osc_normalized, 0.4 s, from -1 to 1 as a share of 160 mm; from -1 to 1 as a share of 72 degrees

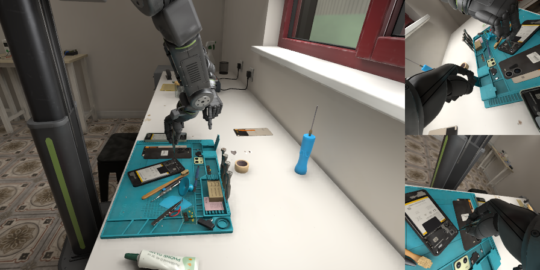R 279 -225 833, 0 -3 -100, -50 87 -3, 2, tips 12 32 104, 20 47 105, 5 47 105, -8 35 51, -18 34 46. L 421 -120 842, -6 0 -100, -13 99 1, 0, tips 28 -65 79, 24 -89 104, 5 -33 54, -8 -32 49, -18 -31 46. Base. Camera 189 -866 1180, 24 86 -45, 96 -26 2

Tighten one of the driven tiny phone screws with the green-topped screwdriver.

[0.002, 0.007, -0.001, 0.008, -0.008, 0.609, 1.00, 0.000, 0.000, 0.000, 0.000, 0.000, 0.000, 0.000, 0.000, 0.000, 0.000, 0.000, 0.000, 0.000, 0.000, 0.000, 0.000, 0.000, 0.000, 0.000, 0.000, 0.000, 1.00, 0.000, 0.000, 0.000, 0.000, 0.000, 0.000, 0.000, 0.000, 0.000, 0.000, 0.000, 0.000, 0.000, 0.000, 0.000, 0.000, 0.000, 0.000]
